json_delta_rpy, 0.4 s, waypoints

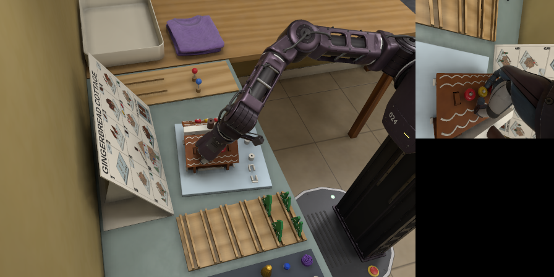R 617 -117 956, -11 -62 -78, 77 44 -46, 14, tips 15 20 91, 14 56 92, 6 37 55, -9 34 49, -18 33 44. Base. Camera 818 435 1750, -20 -58 -79, -96 26 5

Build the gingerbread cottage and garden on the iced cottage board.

{"arm": {"position": {"x": -0.9, "y": 4.4, "z": 2.0}, "grip": 0.23, "thumb": {"thumb_x": -0.8, "thumb_y": -1.7, "thumb_z": -1.1}, "index": {"index_x": -0.6, "index_y": 5.1, "index_z": 0.0}, "middle": {"middle_x": -1.0, "middle_y": -0.2, "middle_z": 6.7}, "ring": {"ring_x": 0.0, "ring_y": 0.2, "ring_z": 5.1}, "little": {"little_x": 1.0, "little_y": 0.1, "little_z": 2.9}}, "base": {"forward": 0.1, "left": -0.1, "turn_left": 0.0}}
